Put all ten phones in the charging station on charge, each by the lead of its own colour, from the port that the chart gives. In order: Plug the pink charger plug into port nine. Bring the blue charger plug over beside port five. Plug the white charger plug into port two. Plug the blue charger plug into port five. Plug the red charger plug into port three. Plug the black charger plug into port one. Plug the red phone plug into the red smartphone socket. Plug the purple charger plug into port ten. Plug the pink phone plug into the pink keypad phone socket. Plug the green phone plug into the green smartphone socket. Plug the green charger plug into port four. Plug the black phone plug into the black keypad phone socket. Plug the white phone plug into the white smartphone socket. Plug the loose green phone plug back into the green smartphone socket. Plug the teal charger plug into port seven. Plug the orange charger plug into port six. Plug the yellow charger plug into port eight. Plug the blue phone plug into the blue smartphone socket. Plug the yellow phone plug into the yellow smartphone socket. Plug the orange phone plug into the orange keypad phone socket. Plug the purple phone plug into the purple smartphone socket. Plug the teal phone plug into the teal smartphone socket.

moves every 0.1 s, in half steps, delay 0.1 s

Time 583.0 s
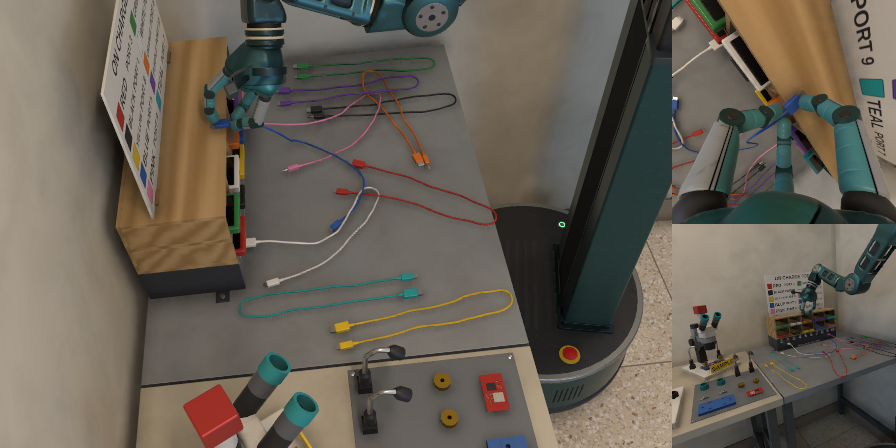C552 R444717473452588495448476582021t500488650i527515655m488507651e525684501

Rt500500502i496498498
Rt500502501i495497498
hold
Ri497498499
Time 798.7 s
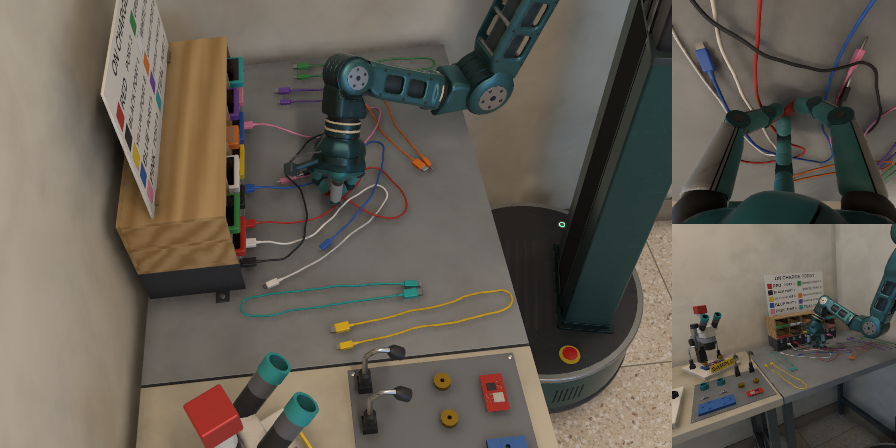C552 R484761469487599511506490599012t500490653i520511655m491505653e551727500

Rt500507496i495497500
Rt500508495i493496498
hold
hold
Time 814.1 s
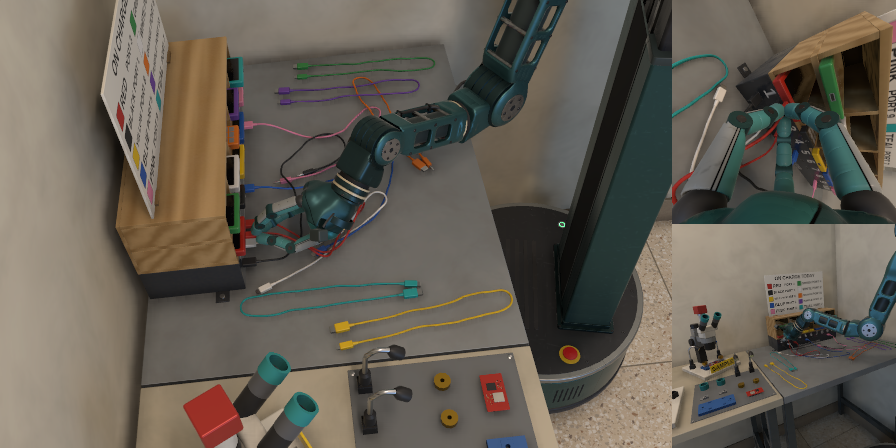C552 R456745435408539494472447580004t500490653i508505653m489506653e555727492

R501502502t500486499m491505500
R506502502t500495500
R508498500t500501501m498501501
R515498498t500503501m501499500
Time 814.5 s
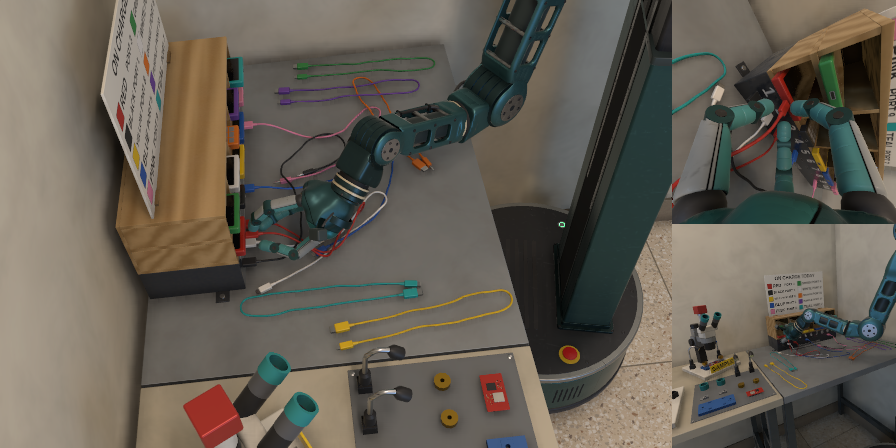C552 R456745436408539494472447580025t500478652i517510652m481511653e556727493

R523498500
R532492503t500501500
R536488506
R524490505
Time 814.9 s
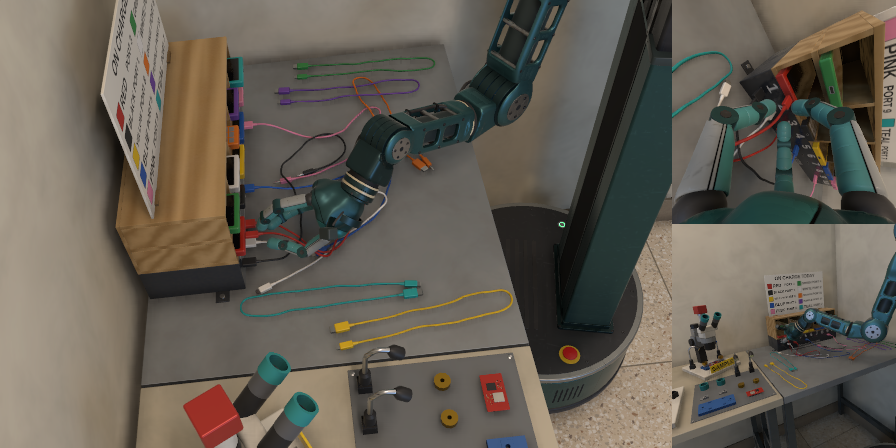C552 R461744436408539494472447580023t500480652i517510652m483510652e560729494

hold
hold
hold
hold
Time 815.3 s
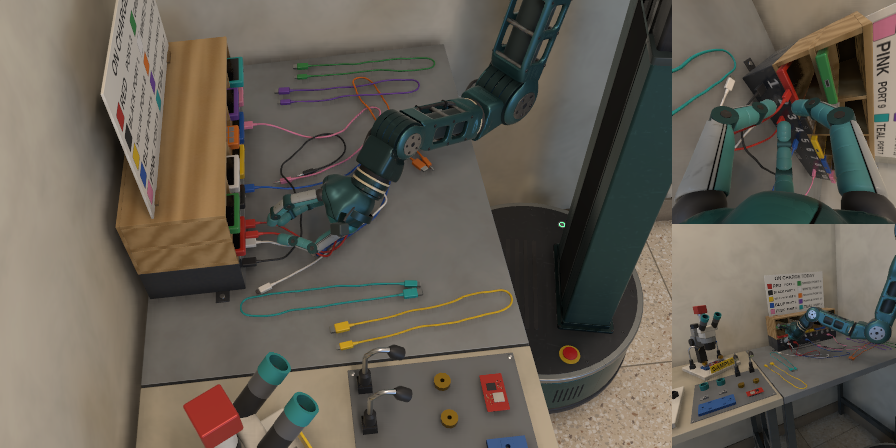C552 R463744436408539494472447580023t500480652i517510652m483510652e560729495

hold
hold
hold
hold
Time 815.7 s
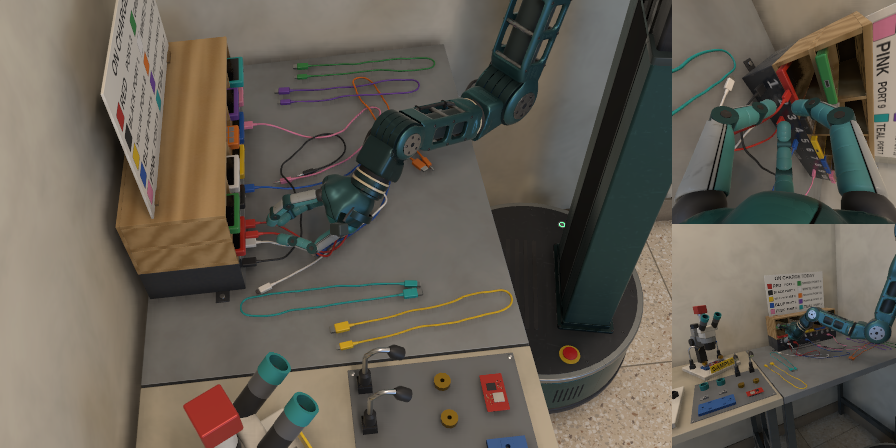C552 R463743436408539494472447580023t500480652i517510652m483510652e560729495

hold
R510480515496504499500t500498500i502501500m498501500
R521462535488508497500t500492500i507504500m493504500
R525470565482516489500t500487500i512507500m488507500
R524490590476524481500t500484500i515509500m485508500
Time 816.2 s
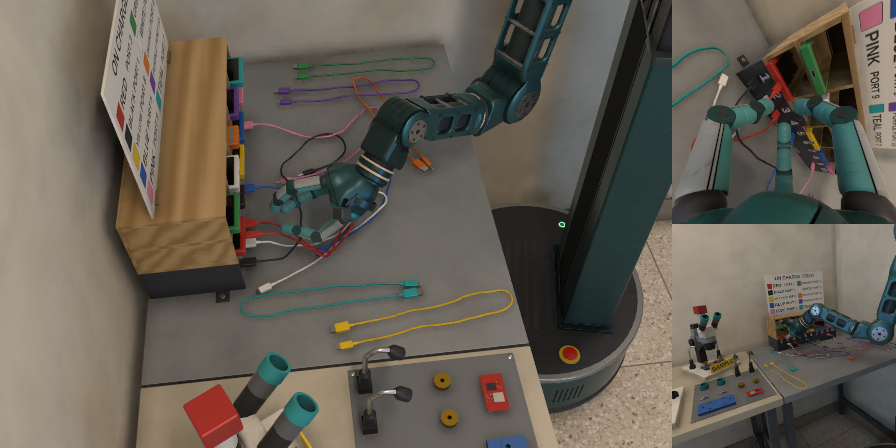C552 R467738446410544497476456587042t500470653i525515652m475515652e564730498

R521504604475530472500t500487500i512507500m488507500
R520510605474532468500
R518512605470536465500
R518514605469540462500
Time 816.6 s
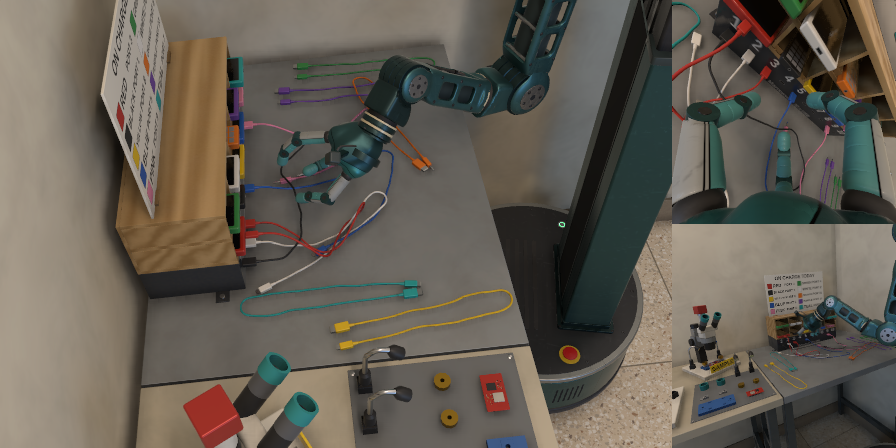C552 R472741469424564506491480598064t500460653i535520652m465520652e568731505

R516512604470542460500
R516512606470542460500
R516514606470542460500
R516514606470544458500
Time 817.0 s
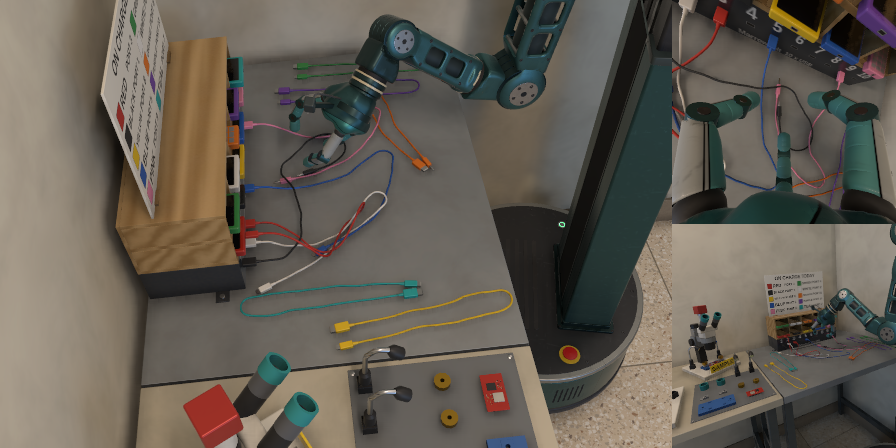C552 R476744489445583508515500599064t500459653i535520652m465520652e566731508

R516514606470544458500
R515514608470544458500
R515516608470542458500
R515516608470540458500
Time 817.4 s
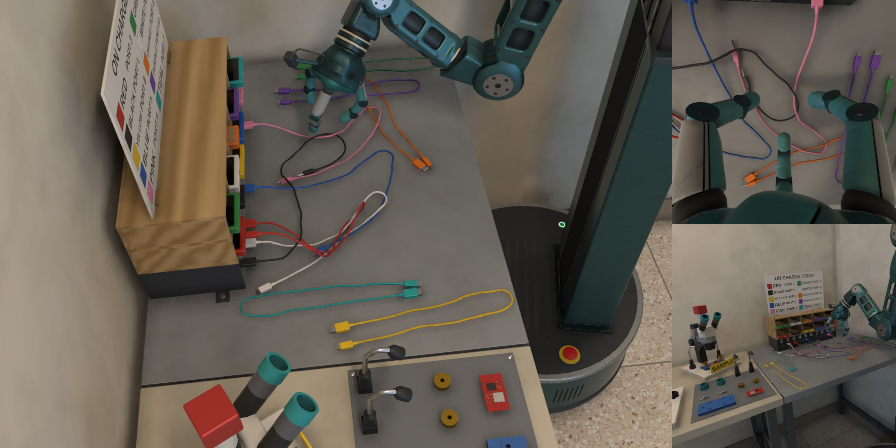C552 R481748514478598498550513585064t500459653i535520652m465520652e558729515

R516516606472538459500
R515520600474534461500
R514528583478526469500
R510530561484516477500
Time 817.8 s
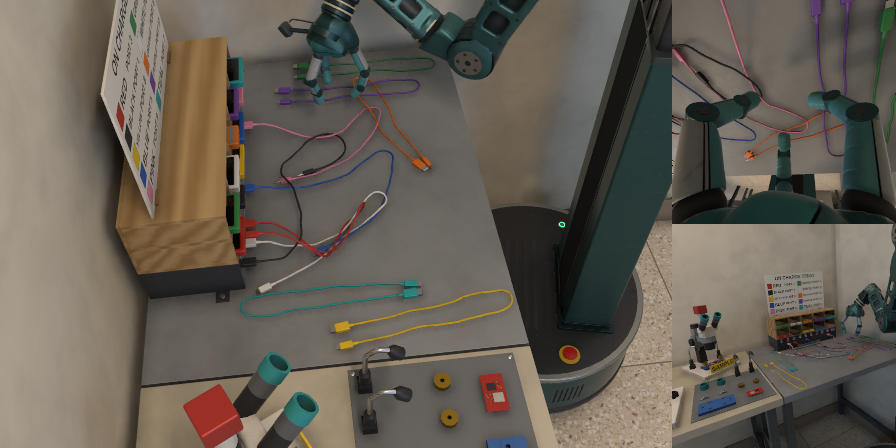C552 R484752531500599483570512571064t500459653i535520652m465520652e550726525

R506520531493508488500
R502508509
hold
hold
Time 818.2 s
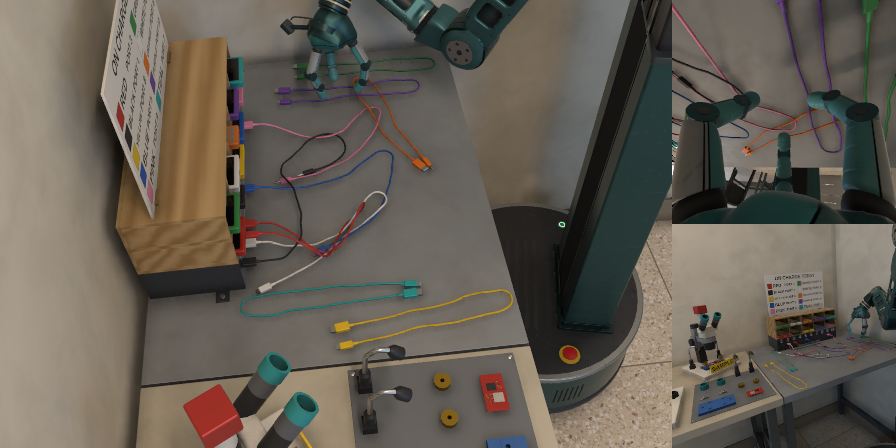C552 R485755535505598479573511568064t500459653i535520652m465520652e548725528

hold
hold
hold
hold
hold
